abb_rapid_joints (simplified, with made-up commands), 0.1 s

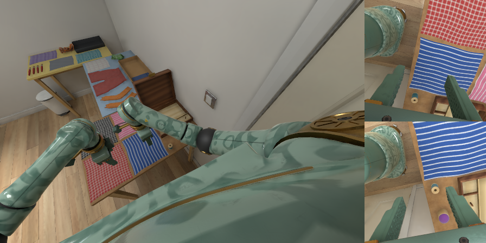R joints 33 -4 -45 85 146 141 -105, 399 0 310, 0 0 -100, 99 14 0, 60. L joints 37 33 -55 108 92 -125 18, 378 165 316, 1 -1 -100, 99 13 1, 60. Torso joints 617. Base. Camera 77 -32 844, 51 -25 -82, -45 -89 0
T_ROB_R: MoveAbsJ [32.5,-3.5,-44.7,84.5,145.8,141.5,-104.8], v10, fine, tool0;
T_ROB_R: g_MoveTo 60.0;
T_ROB_L: MoveAbsJ [36.7,33.0,-54.6,107.6,92.2,-125.1,17.6], v10, fine, tool0;
T_ROB_L: g_MoveTo 60.0;
Set_torso [617.5];
Set_base [0.0,0.0,0.0];

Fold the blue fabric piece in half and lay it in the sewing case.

T_ROB_R: MoveAbsJ [32.5,-3.6,-44.7,84.4,145.8,141.4,-104.8], v150, fine, tool0;
T_ROB_L: MoveAbsJ [36.6,33.0,-54.6,107.5,92.2,-125.1,17.5], v150, fine, tool0;
Set_base [26.2,0.0,-0.7];
